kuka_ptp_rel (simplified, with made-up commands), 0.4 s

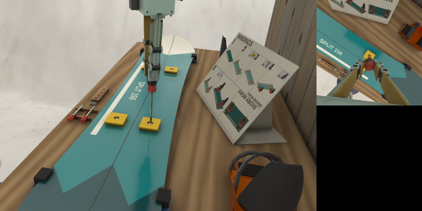R joints 91 25 103 1 50 -27, 18 -721 192, 2 -3 -100, -91 -42 0, 32. Torso joints 20. Base. Camera -765 -834 483, 88 10 -46, 14 -99 7

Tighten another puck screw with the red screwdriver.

PTP_REL {A1 0.60, A2 0.65, A3 -1.11, A4 1.03, A5 1.47, A6 -34.97}
GRIP(23.6)
